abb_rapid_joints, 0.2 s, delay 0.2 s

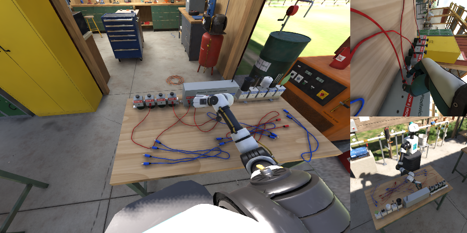R joints 15 38 93 64 -55 -90, 574 -395 76, 70 -24 -68, 32 95 0, 10, tips 15 29 124, 15 64 125, 7 44 74, -10 40 66, -21 39 60. Torso joints 395. Base. Head -22 48. Camera 70 -35 635, 61 -25 -75, -37 -93 0
MoveAbsJ [15.2,37.7,93.3,63.5,-55.4,-90.4], vmax, fine, tool0;
g_MoveTo 9.5;
Set_thumb [14.8,29.4,124.4];
Set_index [15.0,64.2,125.4];
Set_middle [6.5,43.7,74.0];
Set_ring [-10.1,40.2,65.7];
Set_little [-21.0,38.6,59.8];
Set_torso [394.9];
Set_base [0.0,0.0,0.0];
Set_head [-21.9,48.0];

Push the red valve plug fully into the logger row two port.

MoveAbsJ [18.3,36.6,86.9,69.1,-55.7,-100.7], vmax, fine, tool0;
Set_thumb [14.8,29.5,124.4];
Set_index [14.9,64.2,125.3];
Set_middle [6.5,44.0,74.2];
Set_ring [-10.2,40.1,65.8];
Set_little [-20.9,39.1,59.3];
